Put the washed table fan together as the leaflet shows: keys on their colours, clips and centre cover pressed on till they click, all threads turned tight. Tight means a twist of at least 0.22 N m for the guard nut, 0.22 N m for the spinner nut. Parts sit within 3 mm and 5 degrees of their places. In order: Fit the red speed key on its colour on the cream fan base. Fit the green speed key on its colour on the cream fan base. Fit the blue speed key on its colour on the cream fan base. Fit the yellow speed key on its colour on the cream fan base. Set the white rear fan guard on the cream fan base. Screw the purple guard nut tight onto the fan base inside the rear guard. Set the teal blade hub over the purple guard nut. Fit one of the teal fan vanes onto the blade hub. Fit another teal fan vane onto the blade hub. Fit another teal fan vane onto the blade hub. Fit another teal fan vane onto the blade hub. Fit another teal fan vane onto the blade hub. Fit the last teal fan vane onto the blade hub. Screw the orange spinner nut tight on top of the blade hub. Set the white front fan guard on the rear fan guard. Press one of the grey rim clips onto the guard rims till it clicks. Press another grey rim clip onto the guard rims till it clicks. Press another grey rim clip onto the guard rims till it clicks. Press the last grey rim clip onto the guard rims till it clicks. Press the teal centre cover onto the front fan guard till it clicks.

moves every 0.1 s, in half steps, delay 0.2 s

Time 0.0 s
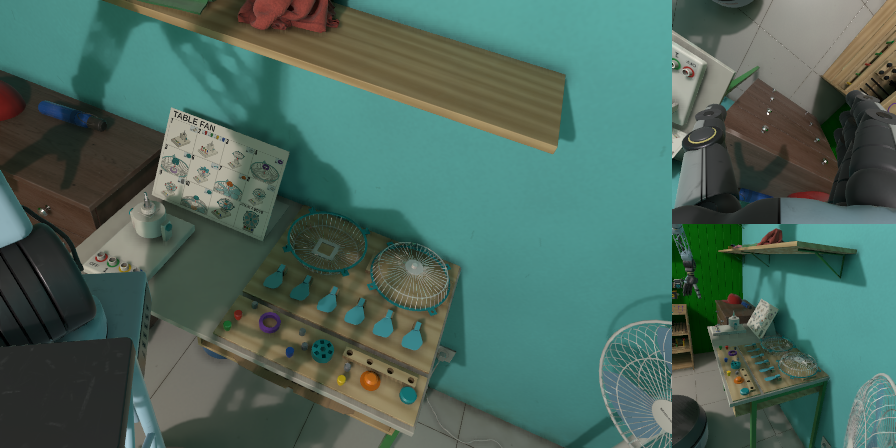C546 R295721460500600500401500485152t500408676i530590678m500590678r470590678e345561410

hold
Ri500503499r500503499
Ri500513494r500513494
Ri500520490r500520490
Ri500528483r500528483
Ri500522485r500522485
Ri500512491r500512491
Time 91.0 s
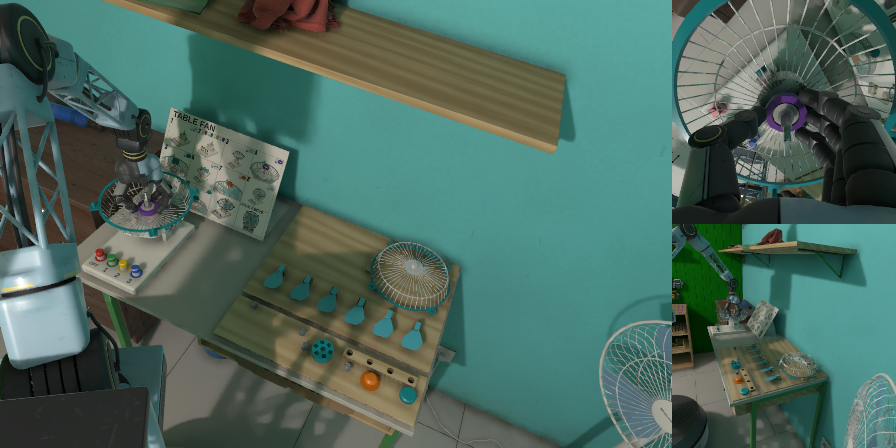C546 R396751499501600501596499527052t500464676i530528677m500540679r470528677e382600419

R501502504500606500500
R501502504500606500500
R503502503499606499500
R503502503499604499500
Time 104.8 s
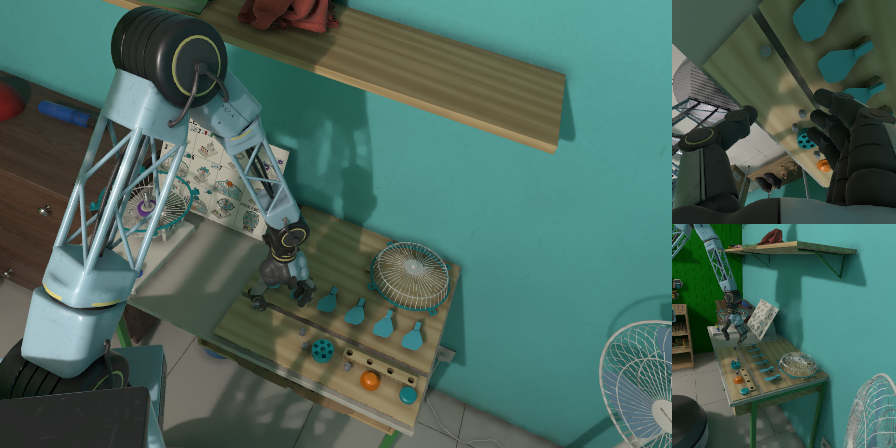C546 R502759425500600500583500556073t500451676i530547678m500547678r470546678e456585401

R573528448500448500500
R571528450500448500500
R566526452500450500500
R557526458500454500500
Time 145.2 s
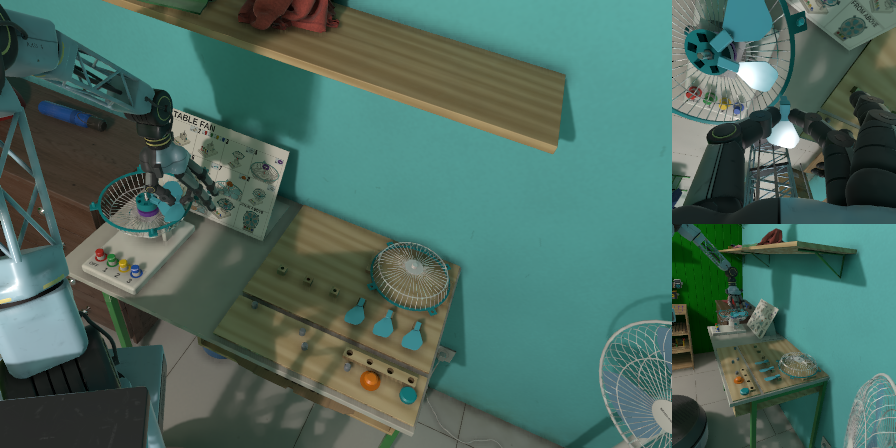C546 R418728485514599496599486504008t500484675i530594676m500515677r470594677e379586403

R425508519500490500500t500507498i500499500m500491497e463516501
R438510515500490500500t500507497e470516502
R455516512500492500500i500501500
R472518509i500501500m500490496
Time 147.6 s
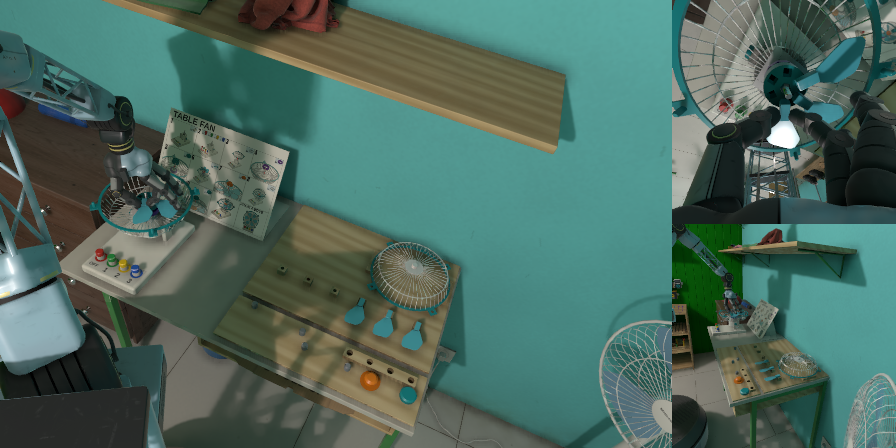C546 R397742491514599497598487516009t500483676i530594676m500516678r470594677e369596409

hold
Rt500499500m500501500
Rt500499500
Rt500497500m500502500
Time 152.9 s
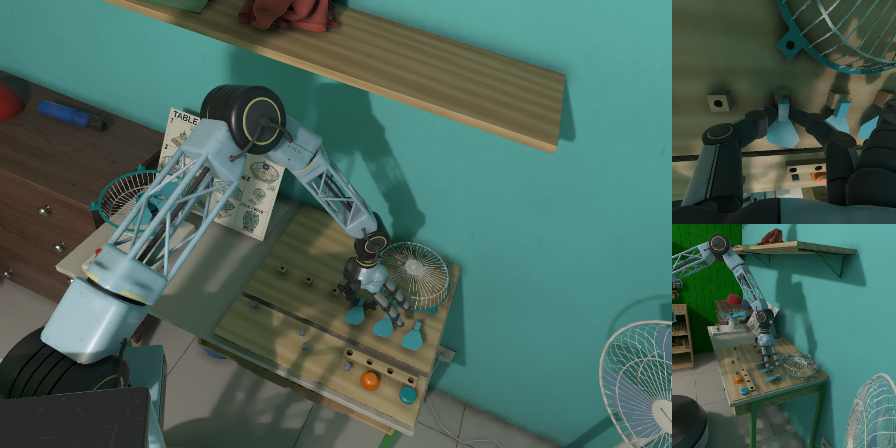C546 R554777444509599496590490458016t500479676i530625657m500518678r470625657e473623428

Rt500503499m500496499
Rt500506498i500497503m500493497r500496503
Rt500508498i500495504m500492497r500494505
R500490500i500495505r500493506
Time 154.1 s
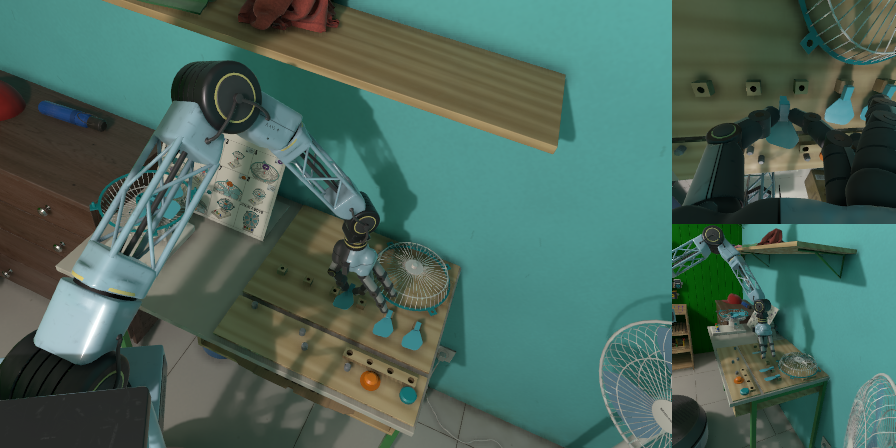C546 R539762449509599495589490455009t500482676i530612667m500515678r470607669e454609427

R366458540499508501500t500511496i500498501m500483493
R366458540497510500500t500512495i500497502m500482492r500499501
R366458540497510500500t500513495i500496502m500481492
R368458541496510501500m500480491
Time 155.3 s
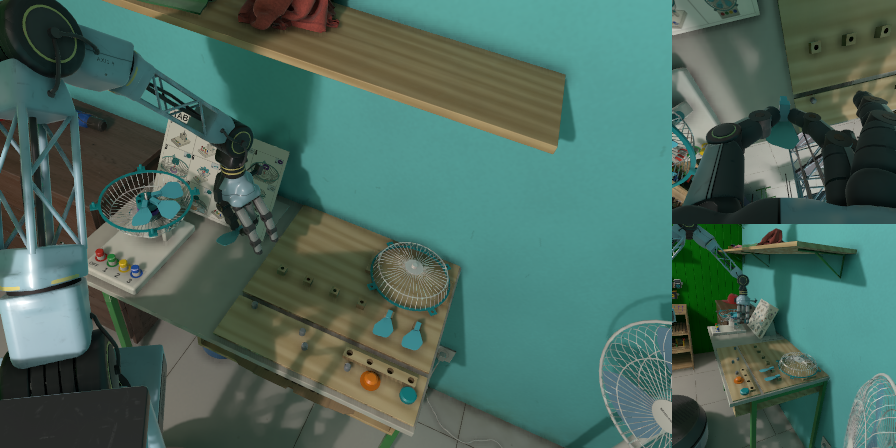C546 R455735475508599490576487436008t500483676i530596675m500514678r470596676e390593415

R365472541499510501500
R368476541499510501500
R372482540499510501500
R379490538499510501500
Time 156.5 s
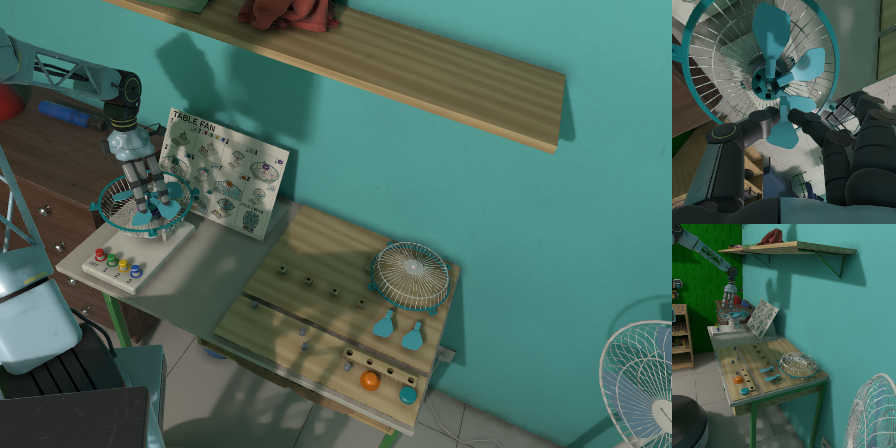C546 R392730494505599486563486423008t500483676i530595676m500515678r470595676e360602409

R496508501
Ri500501500
hold
R500500500
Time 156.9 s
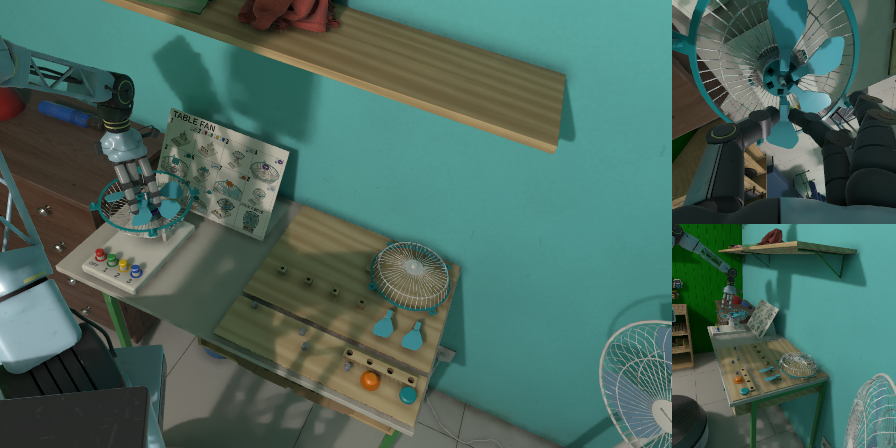C546 R390732494504599486563486423009t500483676i530594677m500515678r470594677e359604409

R500502500
R499512501500504500500
R497524503500508500500
R497530503
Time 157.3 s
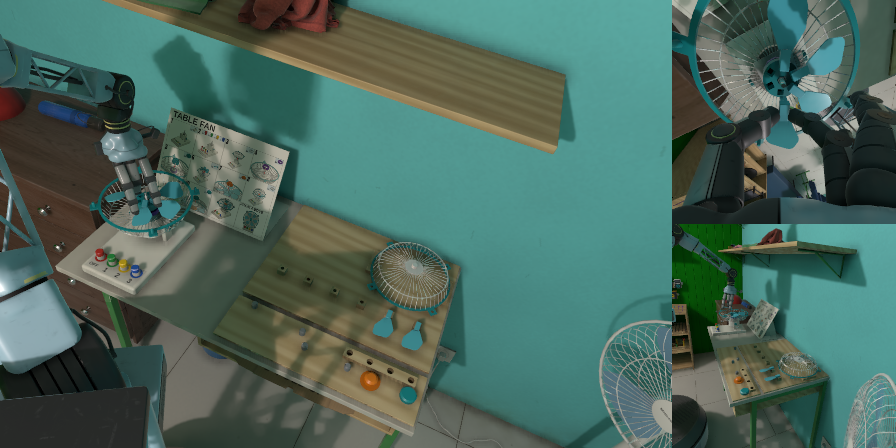C546 R390734494504599486561486422009t500483676i530595677m500515678r470594677e359604410

R499528501500504500500
R500520500e492516509
R500514500
R500508500
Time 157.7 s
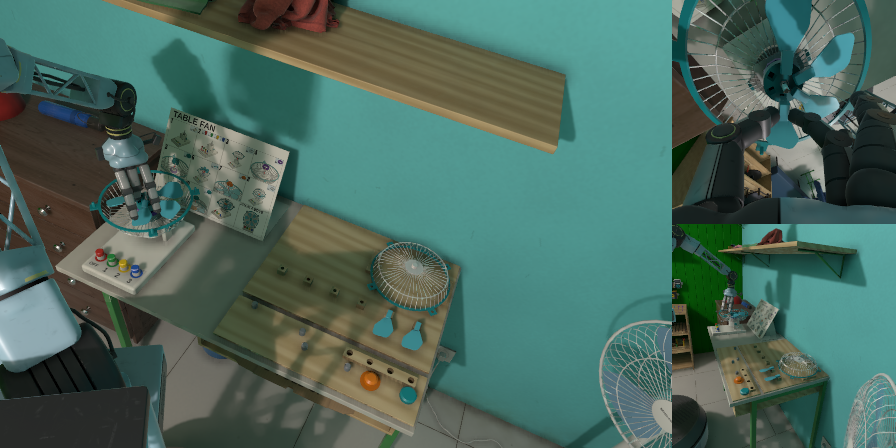C546 R390739495504599485559486421009t500483676i530595677m500515678r470594677e358608412

hold
hold
hold
hold
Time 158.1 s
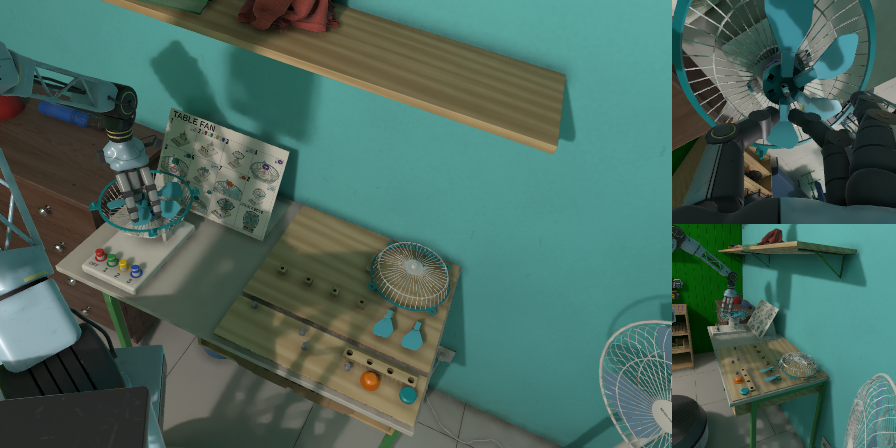C546 R390740495504599485559486421009t500483676i530595677m500515678r470594677e357608412

hold
hold
R500506500500496500500
R501512499500494500500
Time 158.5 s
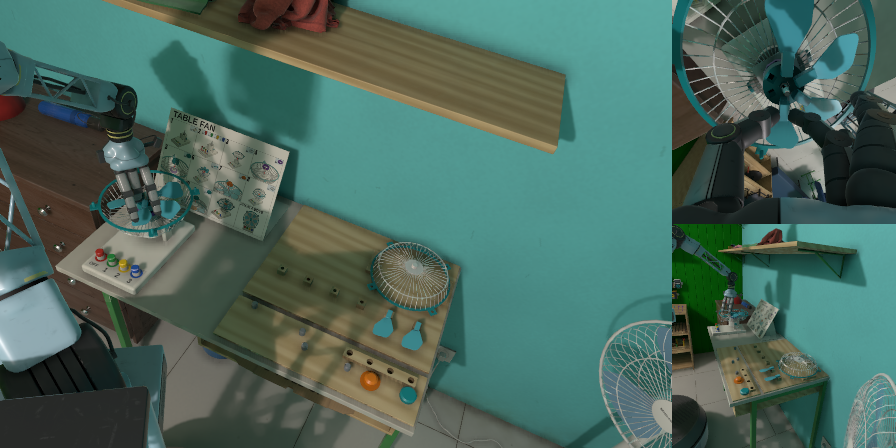C546 R390740495504599486559486421009t500483676i530595677m500515678r470594677e357608412

R503514497500492500500
R501510496500492500500t500506498m500491497
Rt500502499m500497499
R500502500t500499500m500501500
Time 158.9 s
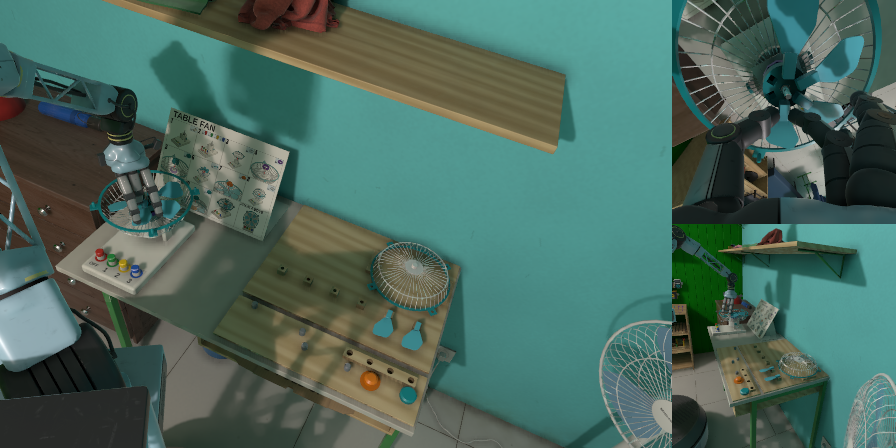C546 R390742494504599486564486424009t500482676i530595677m500515678r470594677e357609413

hold
Rt500499500
Rt500499500m500501500
Rt500497500m500503500
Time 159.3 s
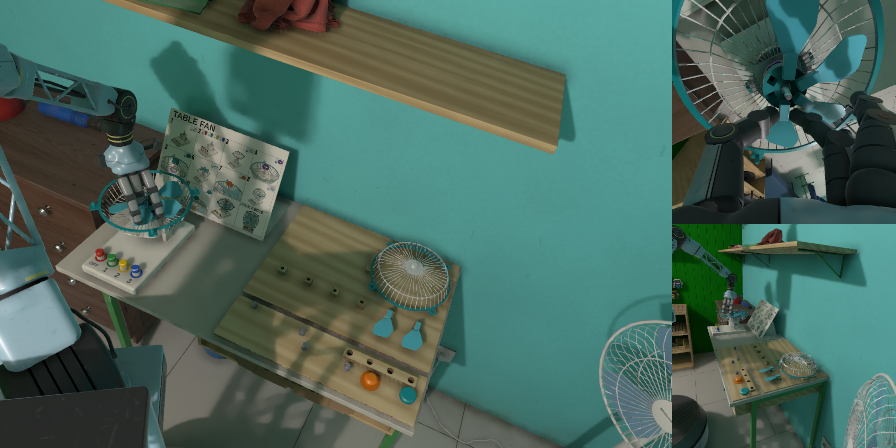C546 R390742494505599486564486424012t500481676i530595677m500517678r470594677e357609413

Rt500496500
Rt500498500i500507496r500507497
Ri500517491r500517491
R500496500i500517490m500501500r500520488
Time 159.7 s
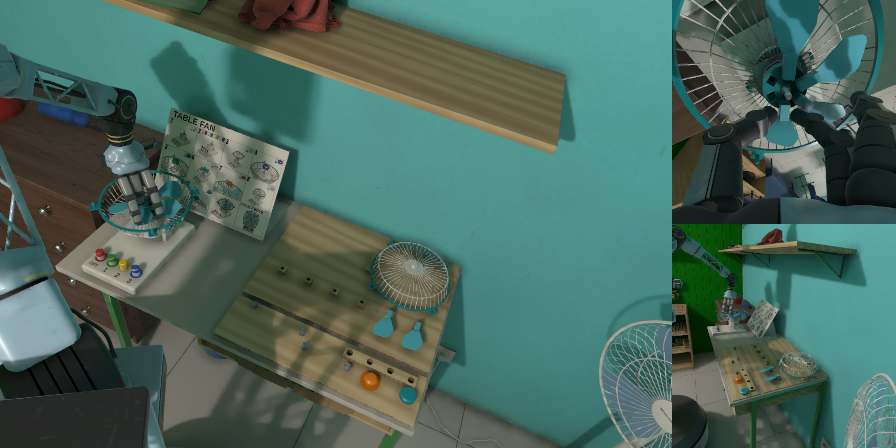C546 R390742494505599486564486424018t500478676i530596676m500519678r470595676e357609413

R500474500t500496500i500516489m500504500r500520487
R504450499i500512491r500515489
R530438490500498500500i500512491r500510492
R562444479500496500500
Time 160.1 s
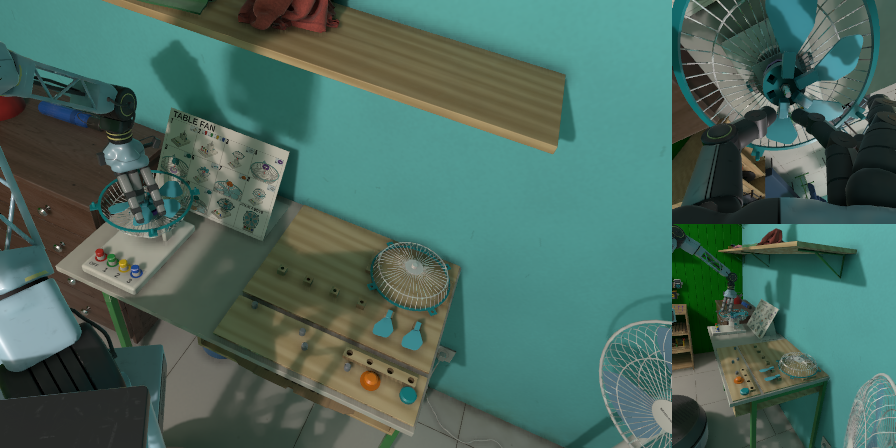C546 R390736494505599486564486424024t500475676i530618662m500523679r470621660e358606411

R600466469500496500500i500504496r500504496
R624488462500494500500
R637508457500494500500i500501499r500505496
R639514457500492500500i500503497r500503497
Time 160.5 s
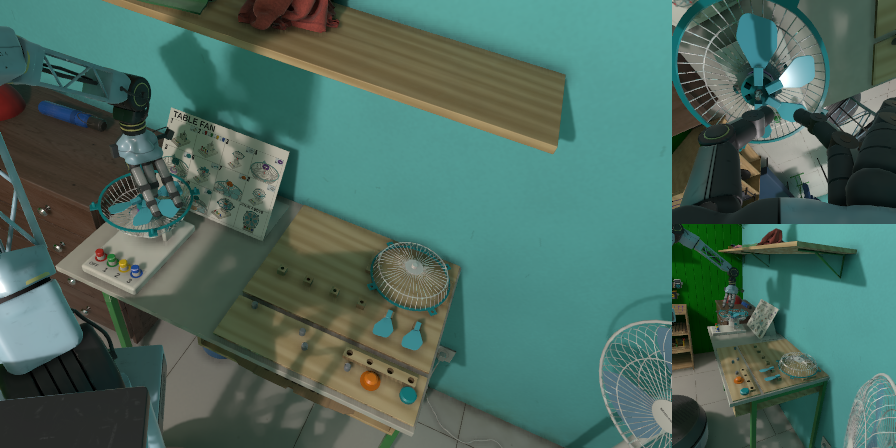C546 R411730488505599487567487427026t500474676i530620661m500523679r470621660e366598409

R639518454500492497500i500503497r500504496
R639522454500492497500i500505496r500501499e558494523
R637524454501492499500r500501499e563498527
R638526456501492499500i500505496
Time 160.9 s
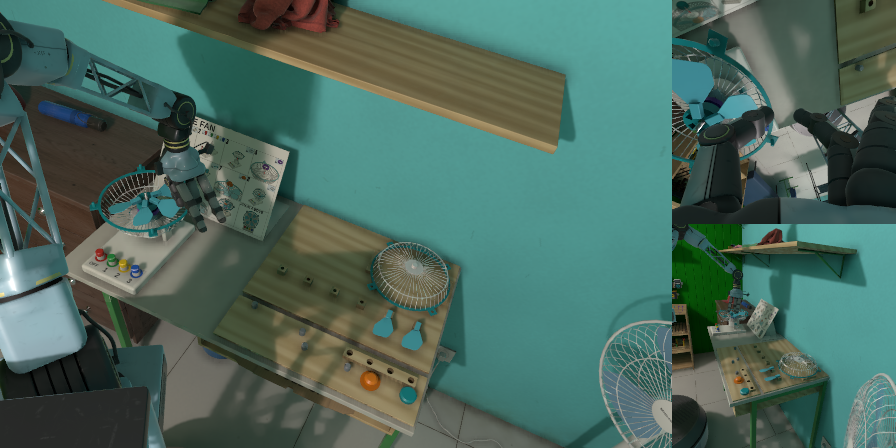C546 R436734480506599487570487430026t500474676i530620661m500523679r470625657e379595413

R638526456501490499500i500504497
R638530456501490499500i500502498
R638530456501490499500
R638530456501490499500
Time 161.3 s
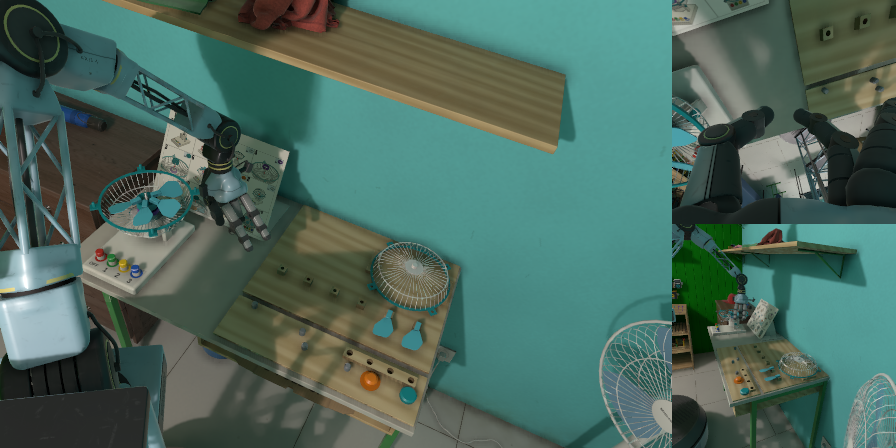C546 R463739471506599489575488435026t500474676i530625657m500523679r470625657e395595419

R637530454501490499500i500502498
R637530454501490499500
R637532454501490499500
R637530457504490499500
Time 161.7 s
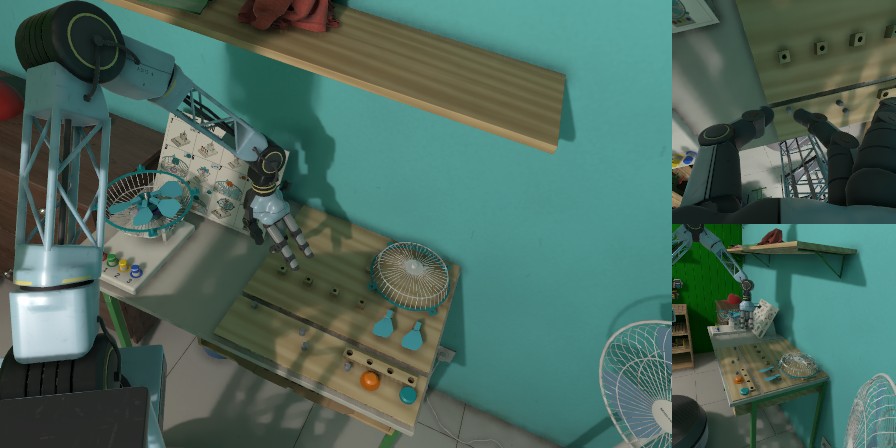C546 R495746461507599490580488441026t500474676i530623659m500523679r470625657e415597424

R637532457503490500500
R638530456501490499500
R637532454501490499500
R635530456503490497500
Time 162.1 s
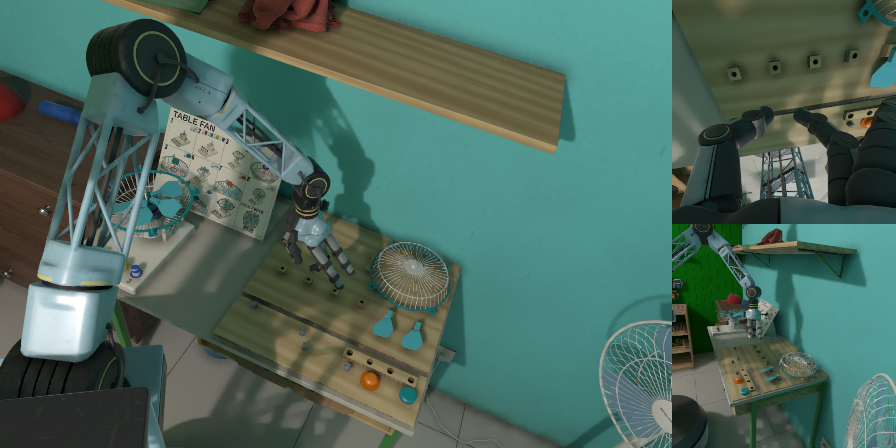C546 R519752453508599492584489446026t500474676i530623659m500523679r470625657e438602427

R634528457504492499500
R628530460503492500500e600540492
R617528463501492499500
R604524467501492499500
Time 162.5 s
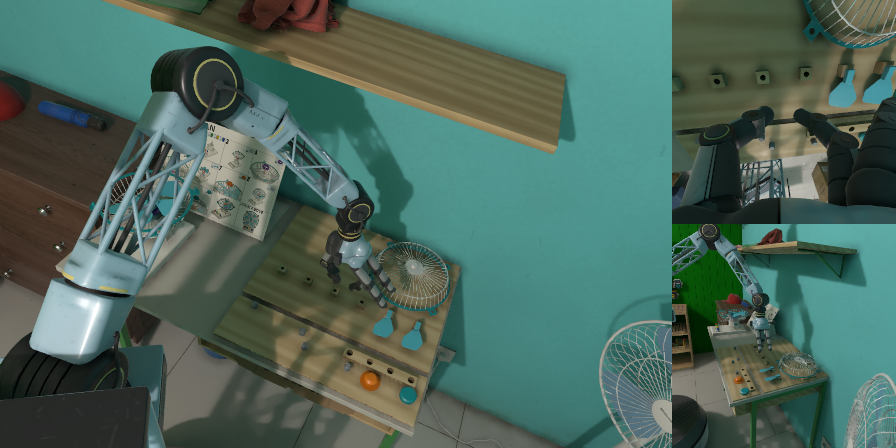C546 R546758444508599493587490452026t500474676i530623659m500523679r470625657e460610425

R590520470501494499500
R582520473501494499500
R565522479501494499500
R552522484
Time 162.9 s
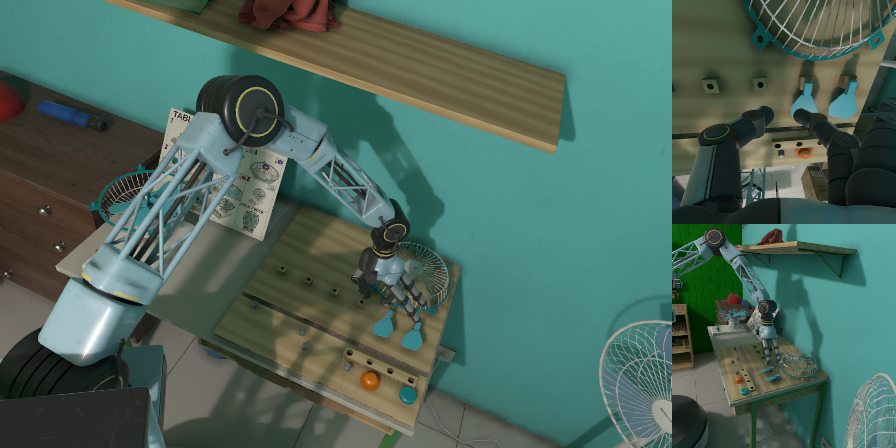C546 R566763438508599494589490456026t500474676i530623659m500523679r470625657e475618423

R534522488503498497500
R521520493501498499500
R508512497
hold
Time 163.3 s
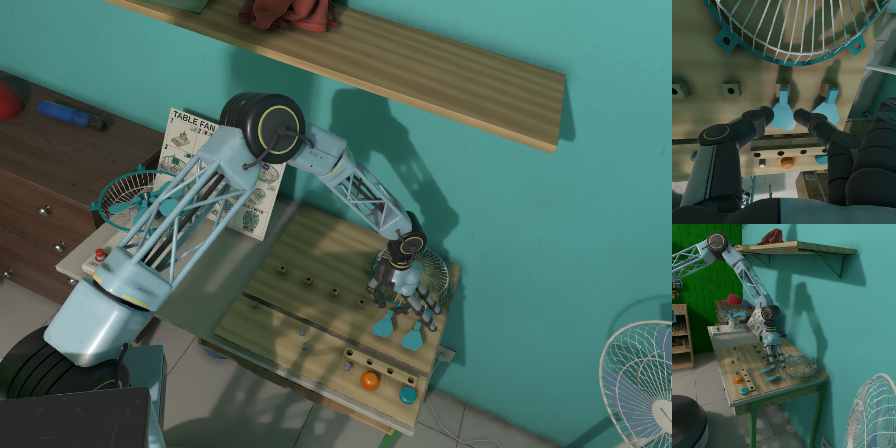C546 R574768435509599495590490458026t500474676i530623659m500523679r470625657e483622421

hold
hold
R500500500
R501508501
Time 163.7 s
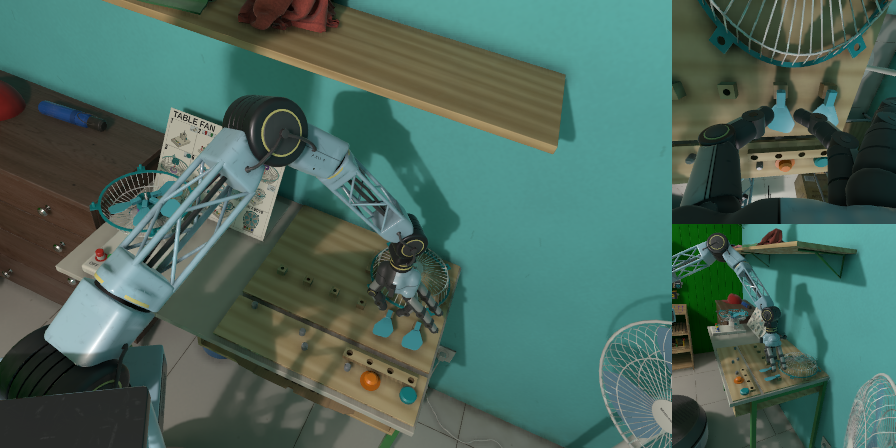C546 R574768435509599495590490458026t500474676i530623659m500523679r470625657e483623421

R500520503503500500500
R500528503
R501532501
R500528500
R500524500
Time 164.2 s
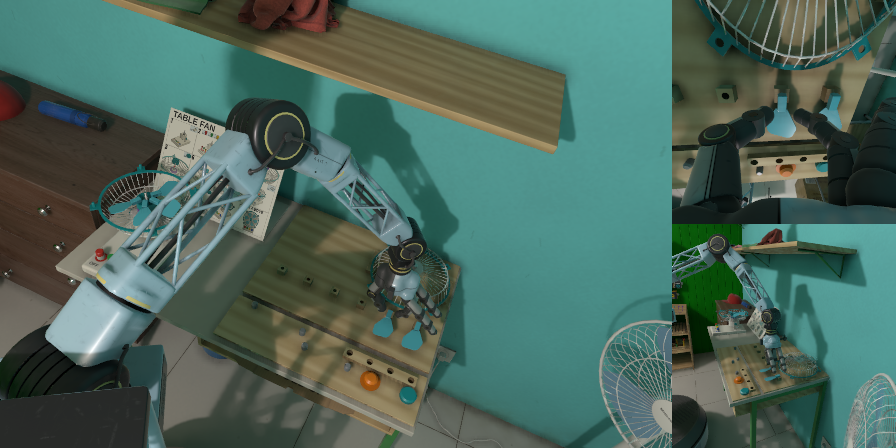C546 R574772436509600496590490458026t500474676i530623659m500523679r470625657e485626422

R500516500t500504500i500502498m500495500
Rt500506500m500494500
R499504501m500494500
R499502501t500506500m500494500
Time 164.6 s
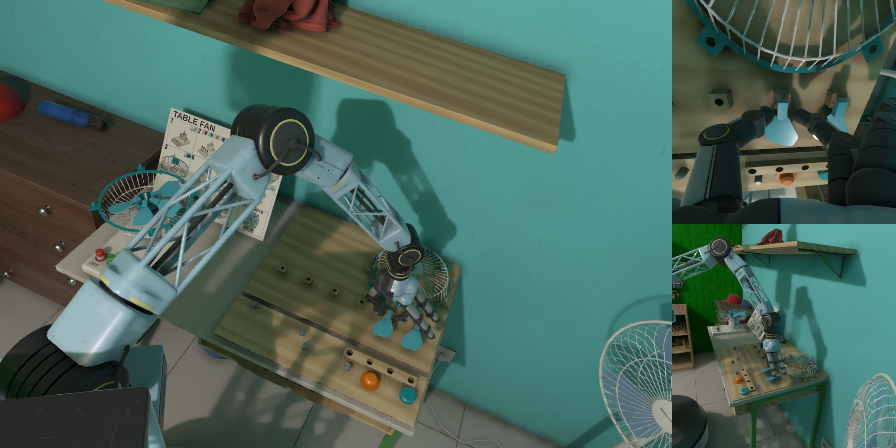C546 R574777436509600496590490458020t500477676i530622659m500520679r470625657e486628422

Rt500506500m500494500
R500502500t500501500m500494500
Rt500503498i500502498m500494497
Rt500505498i500500499m500491496r500496504
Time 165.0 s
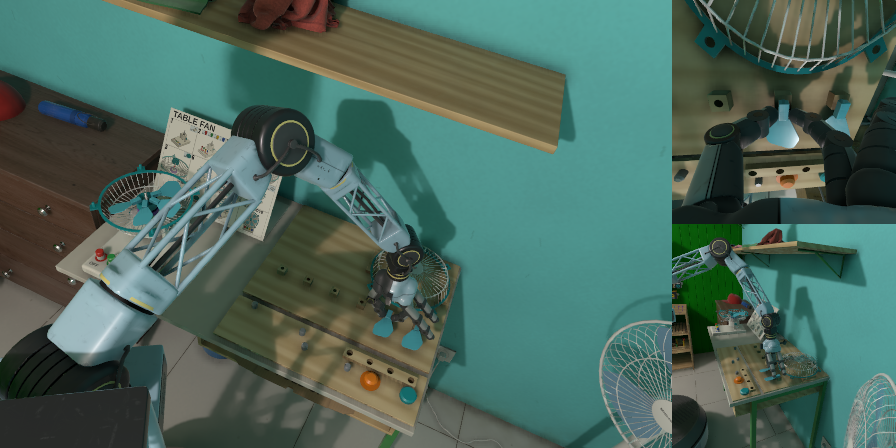C546 R574777436509600496590490458011t500481677i530622659m500516679r470625657e486628422

Rt500508497i500499501m500490496r500494505
Rt500509497i500498502r500493506
Rt500509497i500498502m500489496r500494505
R500488500t500509497i500494504m500488495r500492506
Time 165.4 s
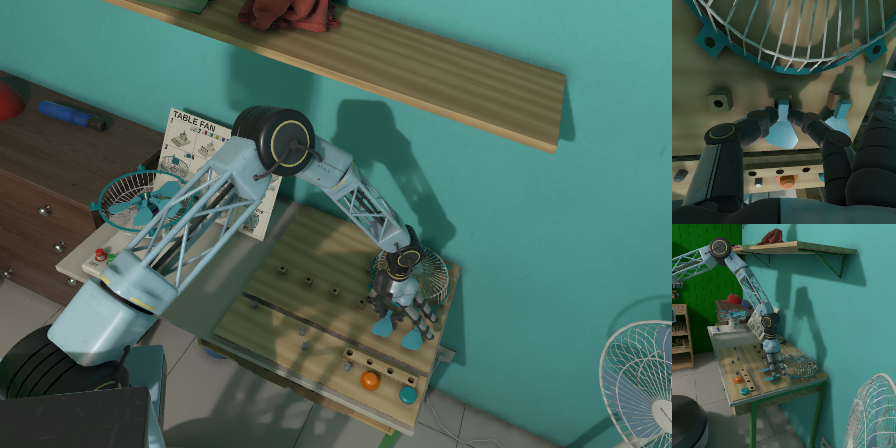C546 R574777436509600496590490458010t500481676i530619662m500514678r470620661e487628422

R500468500t500510497i500492506m500486495r500492506
R489450503500494500500t500509497i500494504m500487495r500492506
R470444510500484500500i500498501r500492505
R445448519499470499500t500508497
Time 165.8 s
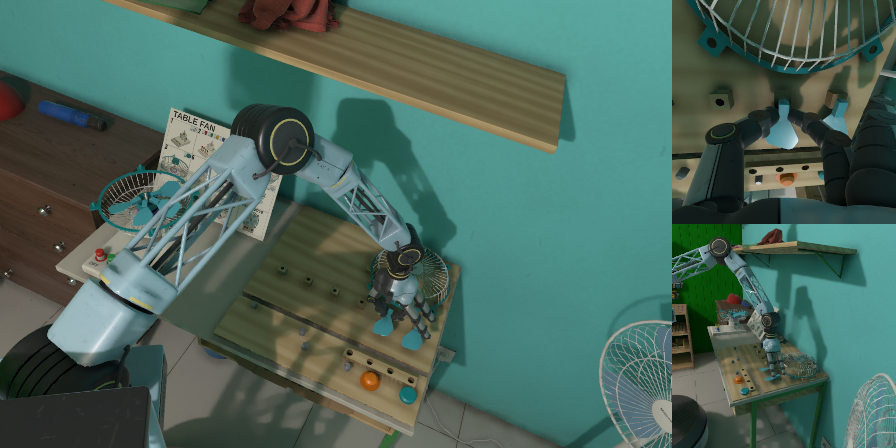C546 R574774436509600496590490459009t500482676i530610669m500514678r470612667e485624421

R424456527499460499500i500502498
R406462534499452501500t500510497m500485494r500495502
R397466537499448501500t500511495m500482492r500495503
R393468538499442501500t500513495m500480491r500494503
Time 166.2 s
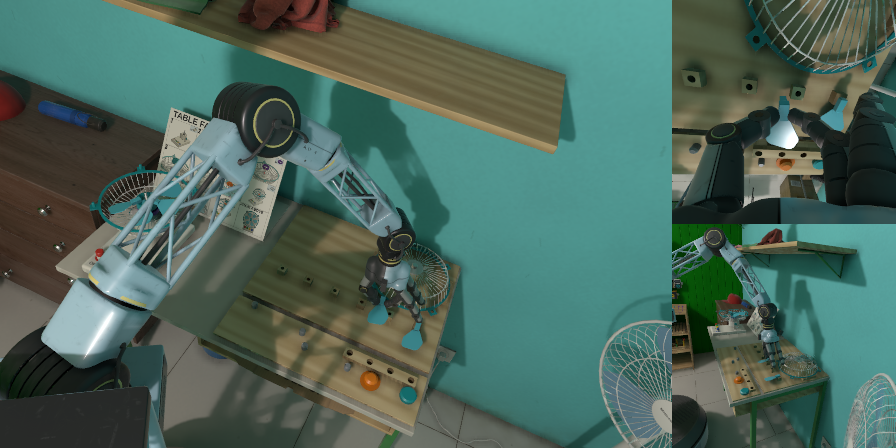C546 R562764440511599498597489480009t500482676i530603673m500514678r470605672e475611418

R390470538497438500500t500514494m500477490r500494503
R393470538497434500500t500515494m500476489r500497501
R392470540499430501500t500516493m500475488r500497501
R393468538500426500500i500506496m500474488r500498501
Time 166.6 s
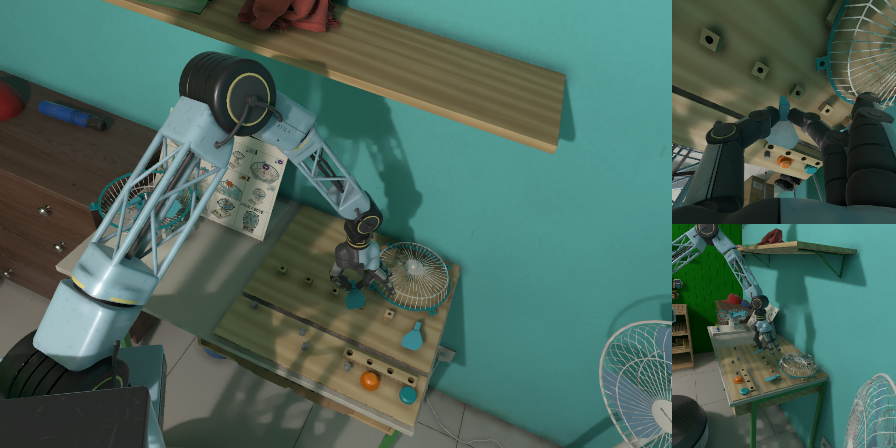C546 R541758448511599502597489521008t500483676i530602674m500514678r470598675e465599414

R393468538500422500500
R390468538499420501500
R393470538499418501500
R393470538500416500500
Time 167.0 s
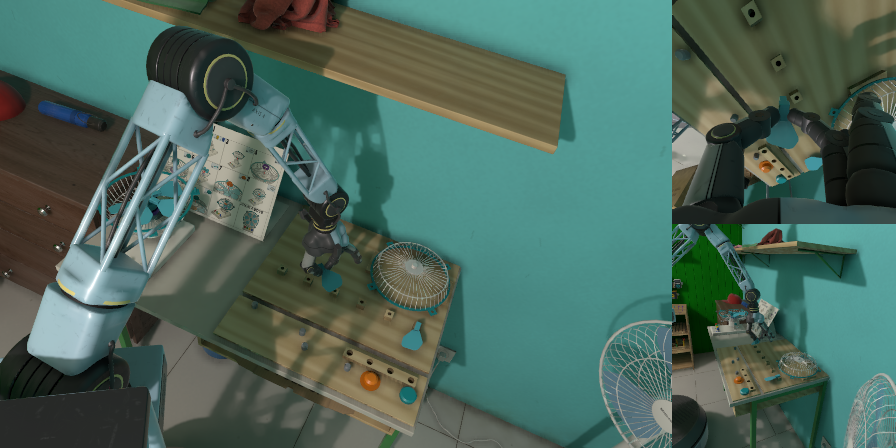C546 R519751456509599507573489568008t500483676i530603674m500514678r470595676e458589406

R393470538500414500500
R394468540500412500500
R394468540500412500500
R394470540501410501500
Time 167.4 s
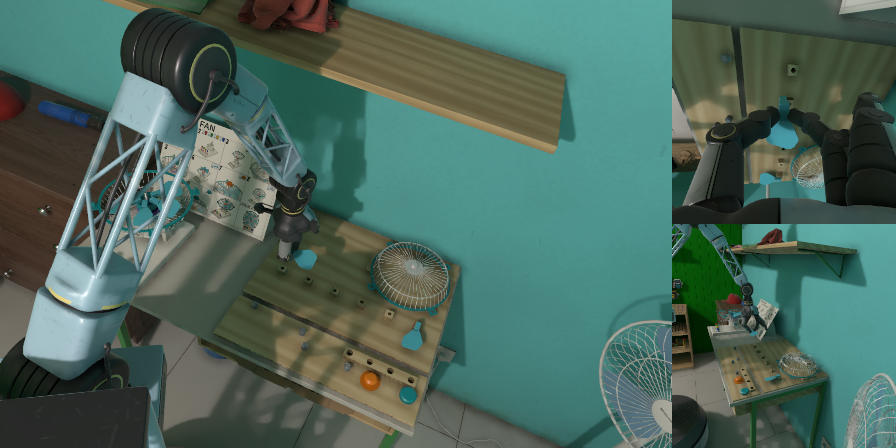C546 R497745464505599510522489597008t500483676i530603673m500514678r470595676e454583399

R393470538500410503500e496488482
R394472540499410501500e497492489
R393472541500410500500e498496493
R393472541501410501500e504500499
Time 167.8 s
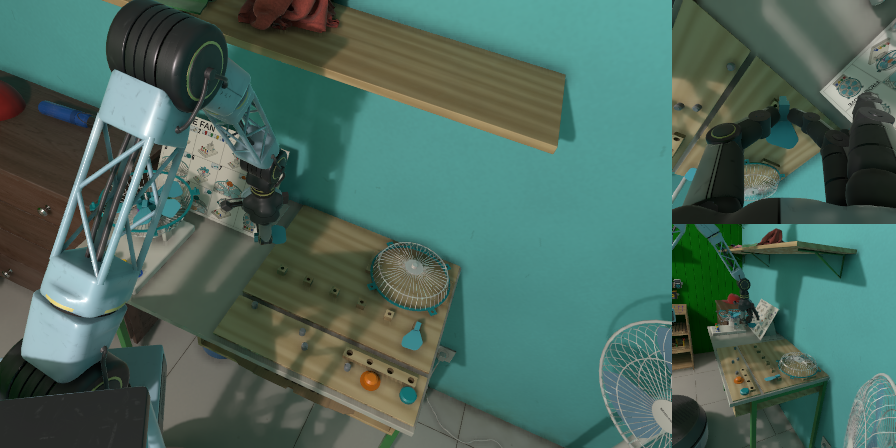C546 R475739471498599511460489591008t500483676i530603673m500514678r470595676e452580395

R393474541501412501500
R392476540500412503500
R390480541500414503500
R392480543500416503500
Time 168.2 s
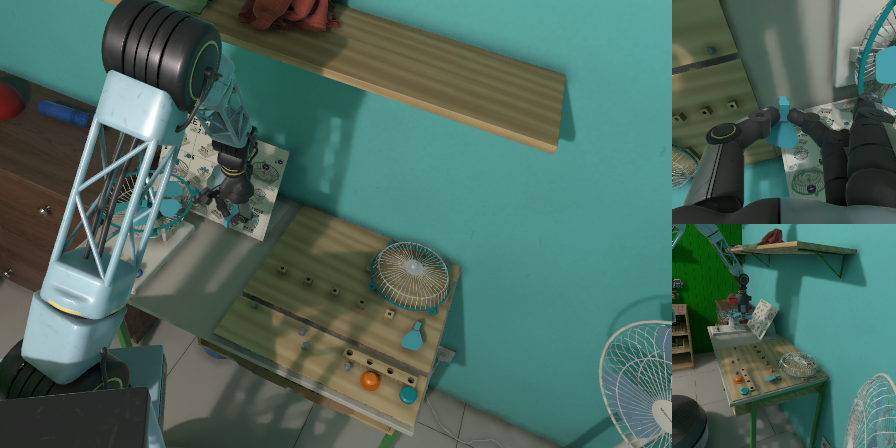C546 R453734480492599508414489549008t500483676i530603673m500514678r470595676e452580396

R389484543501418501500
R387488541501420501500
R392490540500422503500
R399494538500426503500
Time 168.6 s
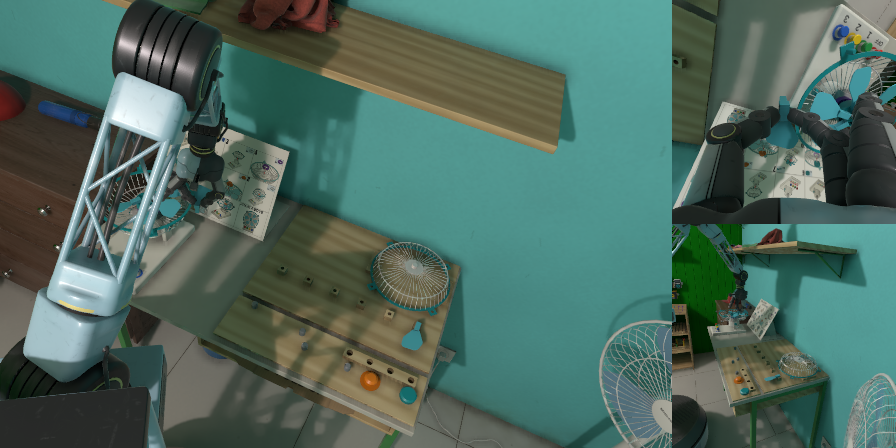C546 R428730489488599501402488485008t500483676i530603673m500514678r470595676e451584403

R406500537500430503500
R413502532501434501500
R420502531501436501500
R428504528500442503500
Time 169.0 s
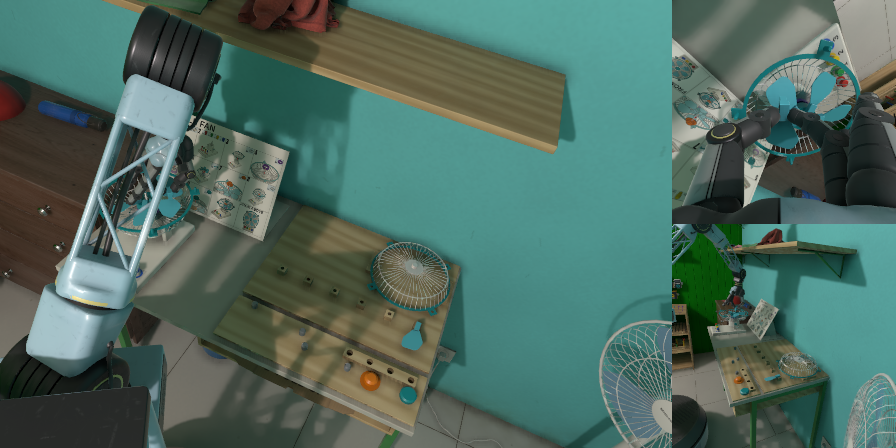C546 R409729496487599494422486439008t500483676i530603673m500514678r470595676e450592413

R435506524500446503500
R447508521501452501500
R454508516501456501500
R463512512501468501500
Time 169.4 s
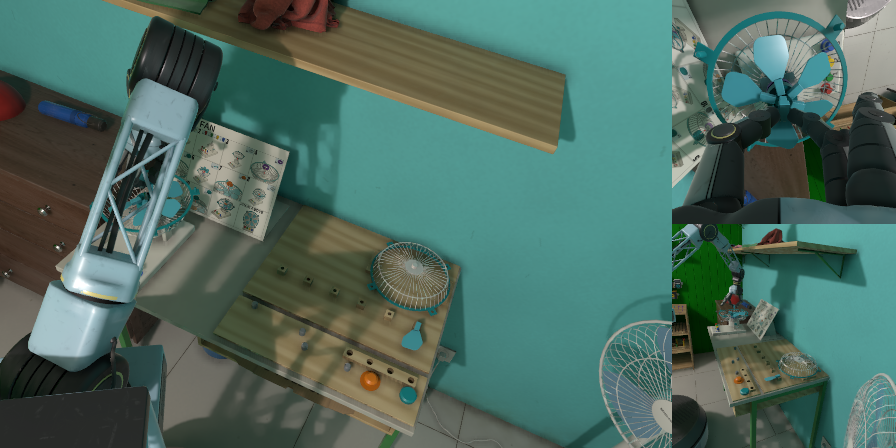C546 R396730501489599490451486414008t500483676i530603673m500514678r470595676e448600421

R476518510500484500500
R487516504500494500500
R493508502
hold
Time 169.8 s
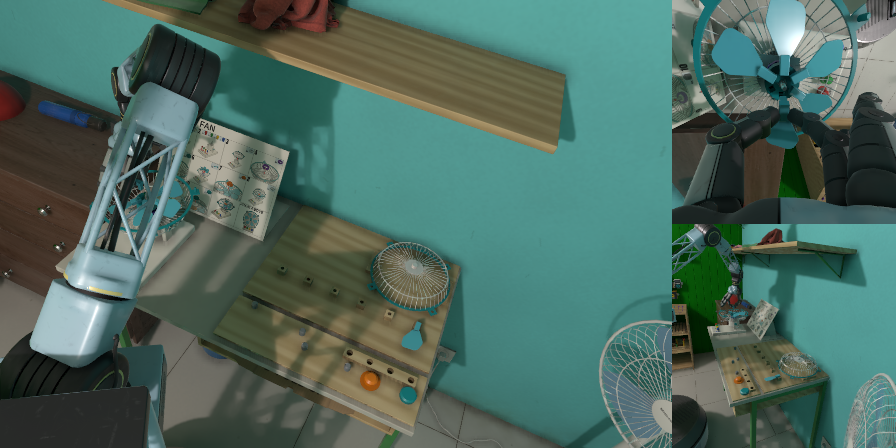C546 R390733503491599488465485407008t500483676i530603673m500514678r470595676e446604426

hold
hold
R500512500
R499524499
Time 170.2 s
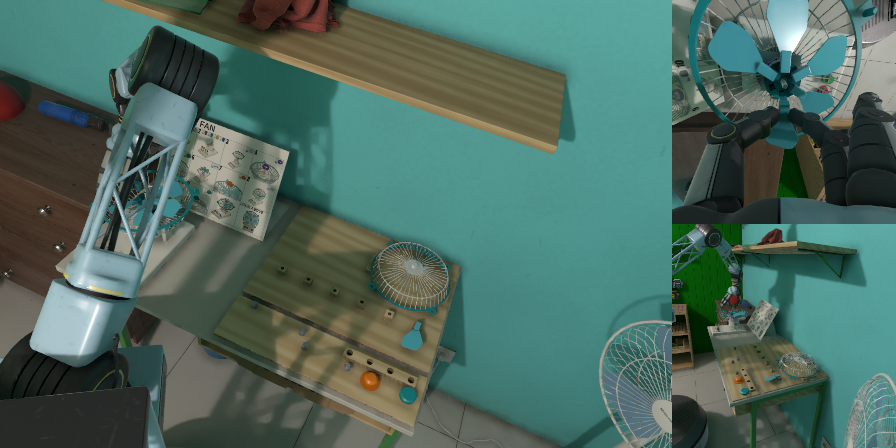C546 R390733503491599488466486407008t500483676i530603673m500514678r470595676e446604426

R499530499500502500500
R500524500
R501518499
R500512500
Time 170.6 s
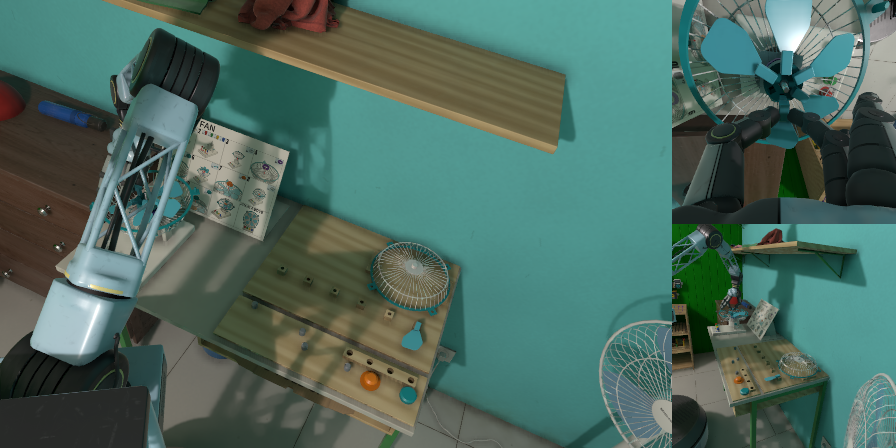C546 R390739503491599488465486408008t500483676i530603673m500514678r470595676e446606428

hold
R499502499
hold
R500500500
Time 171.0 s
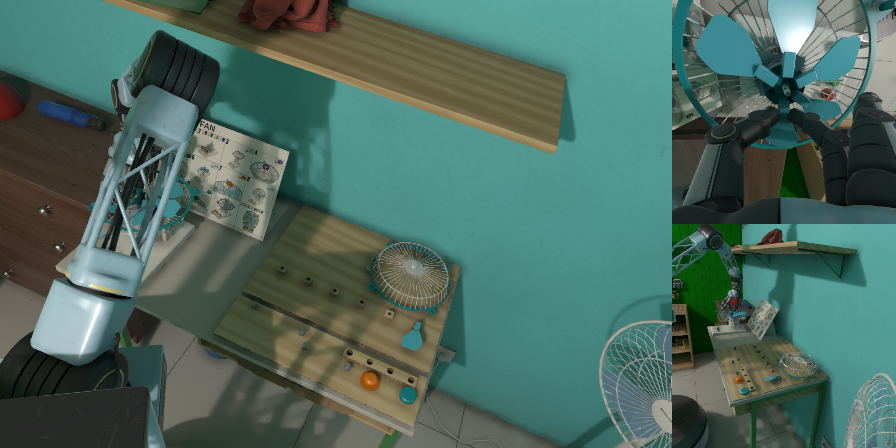C546 R390740503491599488465486408008t500483676i530603673m500514678r470595676e446607429

hold
hold
R499506499500498500500
R499512499
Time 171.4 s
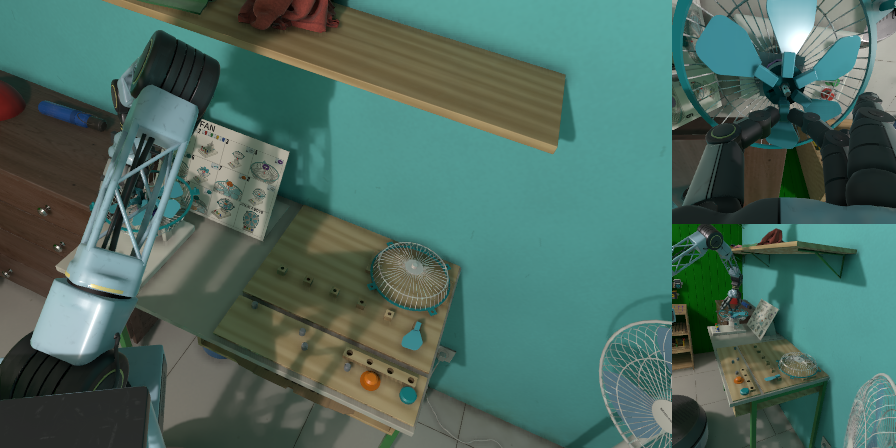C546 R390740503491599488465486408008t500483676i530603673m500514678r470595676e446607429

R499514499500496500500
R501510499t500512495i500504498m500480491
R501506499t500504499i500501499m500493498
Rt500499500i500499500m500501500
